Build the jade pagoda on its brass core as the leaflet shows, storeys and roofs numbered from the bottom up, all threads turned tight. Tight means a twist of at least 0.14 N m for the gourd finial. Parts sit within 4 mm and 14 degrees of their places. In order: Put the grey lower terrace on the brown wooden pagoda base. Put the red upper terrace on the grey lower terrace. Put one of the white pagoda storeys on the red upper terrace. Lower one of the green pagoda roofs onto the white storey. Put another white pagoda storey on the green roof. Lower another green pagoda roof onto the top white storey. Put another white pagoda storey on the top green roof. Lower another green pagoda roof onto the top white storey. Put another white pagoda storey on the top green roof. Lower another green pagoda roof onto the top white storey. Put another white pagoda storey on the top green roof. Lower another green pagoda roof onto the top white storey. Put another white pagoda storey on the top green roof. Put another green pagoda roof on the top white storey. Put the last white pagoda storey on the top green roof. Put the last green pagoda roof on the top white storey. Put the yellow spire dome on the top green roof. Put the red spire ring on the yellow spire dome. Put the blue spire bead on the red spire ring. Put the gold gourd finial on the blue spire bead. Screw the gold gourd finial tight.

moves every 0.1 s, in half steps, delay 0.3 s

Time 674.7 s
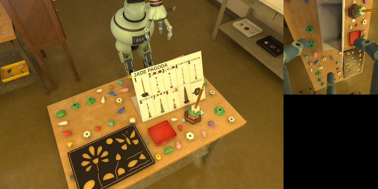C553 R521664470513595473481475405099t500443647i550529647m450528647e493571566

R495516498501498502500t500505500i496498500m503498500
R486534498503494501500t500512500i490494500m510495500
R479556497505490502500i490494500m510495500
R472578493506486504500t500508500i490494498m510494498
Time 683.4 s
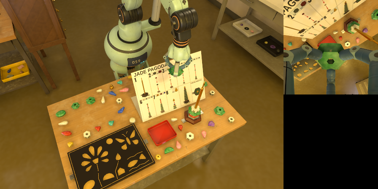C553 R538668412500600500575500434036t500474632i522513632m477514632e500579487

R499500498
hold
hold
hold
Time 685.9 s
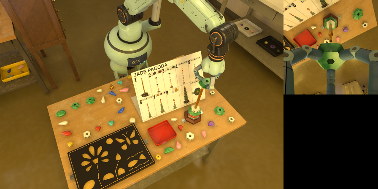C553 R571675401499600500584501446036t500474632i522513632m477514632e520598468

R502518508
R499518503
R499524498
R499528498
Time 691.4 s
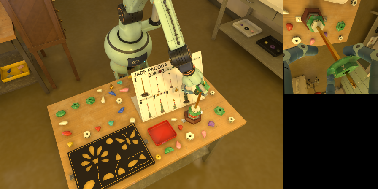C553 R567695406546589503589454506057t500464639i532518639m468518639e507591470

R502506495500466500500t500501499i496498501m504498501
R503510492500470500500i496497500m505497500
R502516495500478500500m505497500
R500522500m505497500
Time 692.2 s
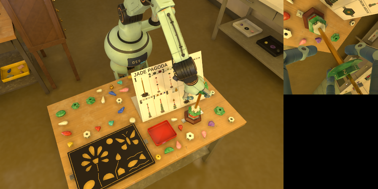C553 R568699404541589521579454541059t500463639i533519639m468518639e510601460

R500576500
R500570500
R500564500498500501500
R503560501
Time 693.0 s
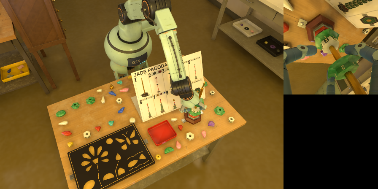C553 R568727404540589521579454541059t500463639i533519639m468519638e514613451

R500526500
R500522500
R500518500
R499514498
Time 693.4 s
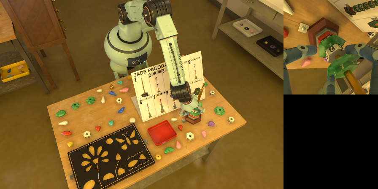C553 R568734404540589521579455541059t500463639i533518639m468519639e515618449

R499512498i499501500
R500512500i498501500
R497510499
R491504495
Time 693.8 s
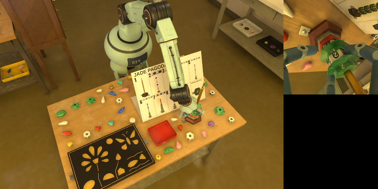C553 R568738404540589521579455541058t500463639i533518639m468519639e516621448

R482498491i500499500
R477496489i501499500
R473490486
R471482485
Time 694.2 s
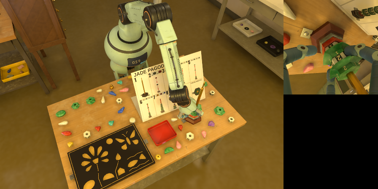C553 R566739403540589521579455541058t500463639i531520639m468519639e516622447

R471474485
R469468486
R477474489
R489486494
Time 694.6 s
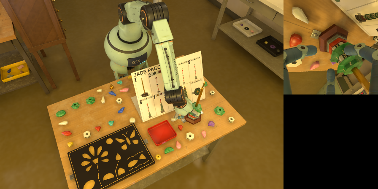C553 R560736400540589520579455541058t500463639i532518639m468519639e512621446

R497498499
hold
hold
R493496494503506501500t500488508i510506508m489506508
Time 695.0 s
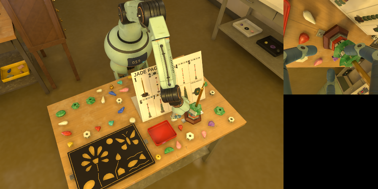C553 R557732398540589520579455541058t500463639i532518639m468519639e509618446

R486492484508512503500t500481508i516509507m482510508
R482494471512520503500t500483506i516509506
R482504458517528503500i510506502
R484514448521536501500t500495500
R486524442524542500500
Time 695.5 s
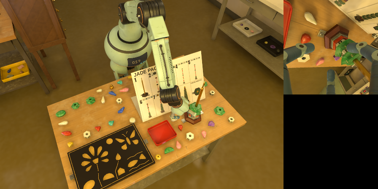C553 R555731397540589521581454536078t500453645i540523645m459524645e508618446

R490530441528544498500
R493532443527542496500
R497532451522538496500
R499528461517532494500
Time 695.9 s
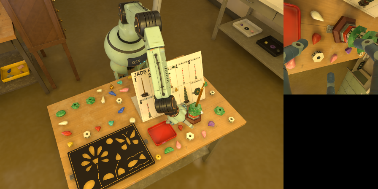C553 R552734386545586524588453507099t500442646i550529647m451529647e505629440

R502524472511522495500
R505518482505514497500
R505510491
hold
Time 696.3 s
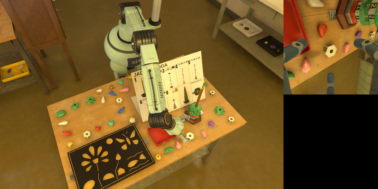C553 R551740375553581525584453474099t500442646i550529647m451529647e502646434

hold
R500500500502500499500
hold
R500502500500500500500
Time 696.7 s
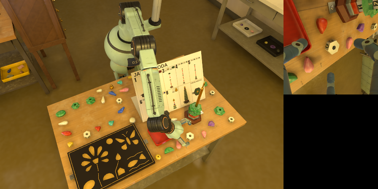C553 R552742373556580524582453467099t500442646i550529647m451529647e501651433

hold
hold
Rt500513500i509505500m501499500
Rt500518501i508504500
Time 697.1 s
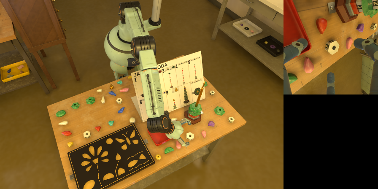C553 R552743373556579524582453467099t500442646i550529647m451529647e501652433

Rt500510504i507504500
Rt500508504i506504500
Rt500510503i505503500
Rt500515501i505503500
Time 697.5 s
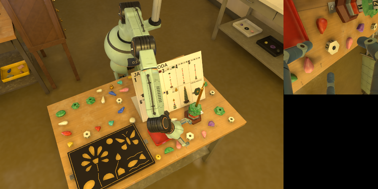C553 R552743373556579524582453467095t500455647i557533647m451528647e501652433

Rt500517499i505503499
Rt500517498
Rt500517497
Rt500515497
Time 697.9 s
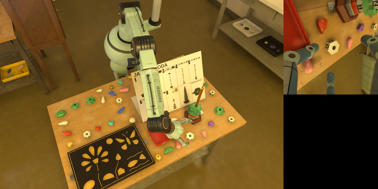C553 R552743373556579524582453467092t500467651i563536647m451528647e501652433

hold
hold
R513508514500502500500
R526516527
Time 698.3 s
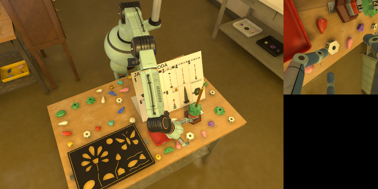C553 R552743373556579524582453467080t500487648i565538646m451528647e501652433

R529522528
R527524520
R524526513
R519524509
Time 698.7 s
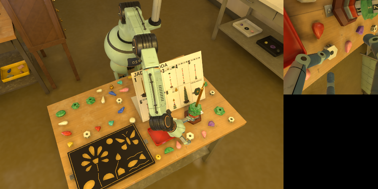C553 R556745377556579524581452466079t500490647i566538646m451528647e503650433

R513518505
R511514504
R510510502
R506508499
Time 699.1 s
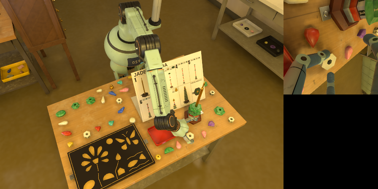C553 R561750379556579524581453466079t500490647i566538646m451528647e506651434

hold
hold
hold
Rm513492500
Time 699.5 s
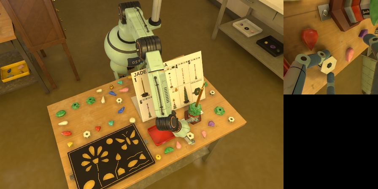C553 R562752380556579524581453466079t500490647i566538646m451528647e507653434

Rm513493501
Rm512493501
Rm511494500
Rt500501499m512493499
Rt500502499m512493499
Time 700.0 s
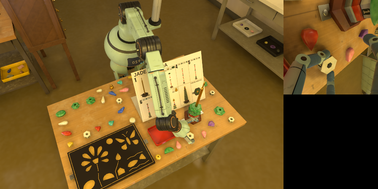C553 R562752380556579523581453466072t500490647i566538646m459523647e507654434

Rt500504498
Rt500505497
Rt500507496
Rt500508496
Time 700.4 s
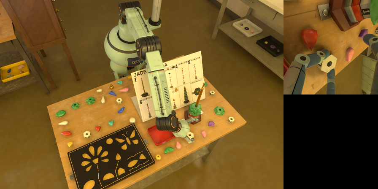C553 R562752380556579523581453466071t500488647i566538646m464522648e507654434

hold
hold
R500496500
R500492500
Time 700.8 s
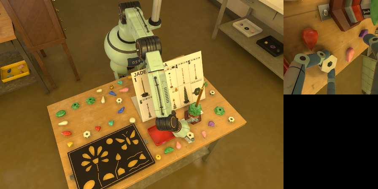C553 R562752380556579524581453466070t500490646i566538646m464523648e507654434

R500488500
R500484500
R500474500
R500464500
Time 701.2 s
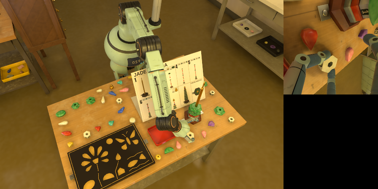C553 R562752380556579524581453466070t500491646i566538646m463523649e507653434

R500448500
R499432498
R499412494500498500500
R499392494
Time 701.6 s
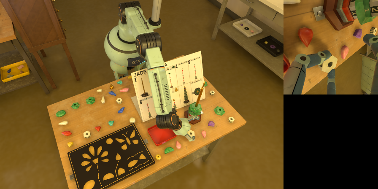C553 R562746380556579523581453466070t500491646i566538646m463523649e507648435

R501380497500496500500
R503376501
R508376507500496500500
R510374517502496499500
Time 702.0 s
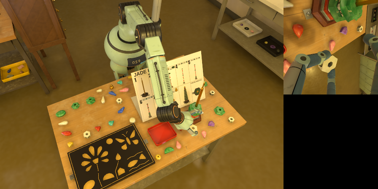C553 R562727378556579523581452467070t500491646i566538646m463523649e506636437

R514376529502496499500
R517384541500496500500
R521396554500496500500
R524406564502496499500
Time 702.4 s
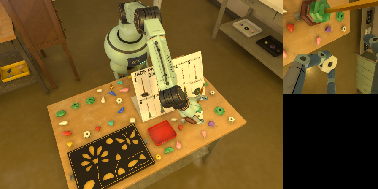C553 R563700380555579525582452469070t500491646i566538646m463523649e505621443

R522432565
R517454560
R513478547
R509492533500498500500
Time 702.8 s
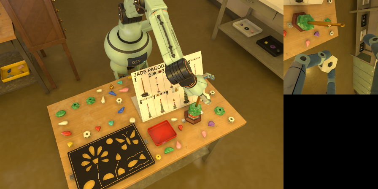C553 R568677391555579526583452471070t500491646i566538646m463523649e506605454

R504500518
hold
hold
hold
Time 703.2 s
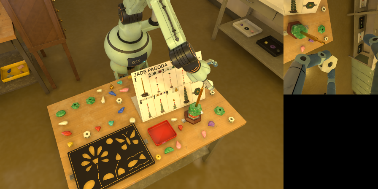C553 R571671402555579527583452471070t500491646i566538646m463523649e505596463

R501502511498502501500
R499504522496506502500
R497506532494510501500
R498508534494510501500
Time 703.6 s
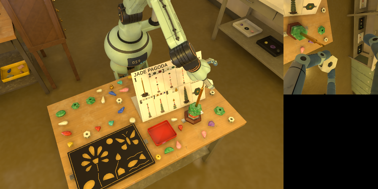C553 R571671403555579527583452472070t500491646i566538646m463523649e505596463

R499510525496508502500
R499512516496506502500
R499516507
R501518502
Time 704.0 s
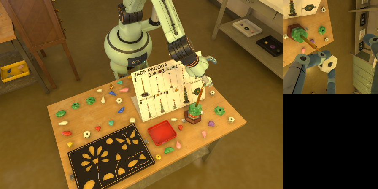C553 R571673409556581520582452469070t500491646i566538646m463523649e504589470

R502526499
R502532499
R500536500
R498538501
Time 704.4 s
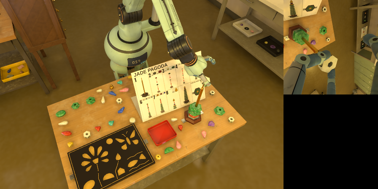C553 R570676411556581518581452467070t500491646i566538646m463523649e504588472

R499534498
R500526500
R500524500
R500522500
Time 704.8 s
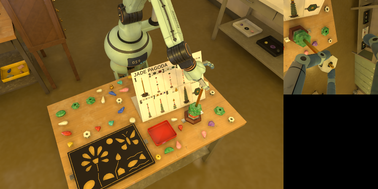C553 R570684411556581518581452467070t500491646i566538646m463523649e505590469

R499526498t500498502
R503532496t500495504
R504528498t500495504
R500528500t500500501
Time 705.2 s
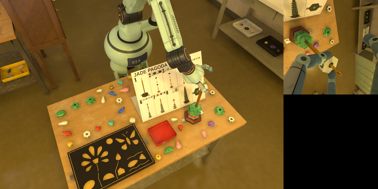C553 R570688411556581518581451467069t500493645i566538646m463524649e506592468

R498530501t500506497
R500536500t500511494
R500548500
R502558499t500504497
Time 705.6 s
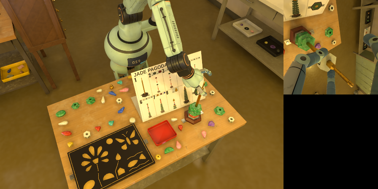C553 R571694411556581518581452467072t500485650i566538646m466521648e507594465

R502568499t500504497
R502574499t500506497
R501570497t500508496
R501560497t500511496
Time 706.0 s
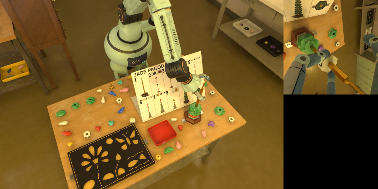C553 R570705411555581518581452467070t500489647i566538646m465523649e508599461

R500546500t500512496
R502536499
R501524497
R503516496
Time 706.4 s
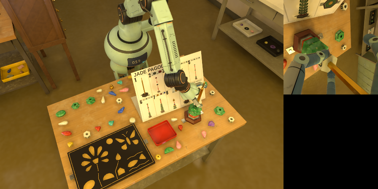C553 R570719411555581518581452467070t500489647i566538646m465522648e511606455

hold
hold
hold
R503502496t500499500m505496499
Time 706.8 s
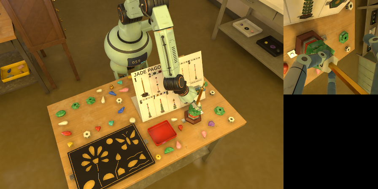C553 R570725411555581518581452467069t500491647i566538646m464524648e512610453

R500500496t500499500m500500501
Rt500498501i502501500m498501500
R497496495i499500500
R490488494i497498500
R486482493t500497500i493496500m498501499
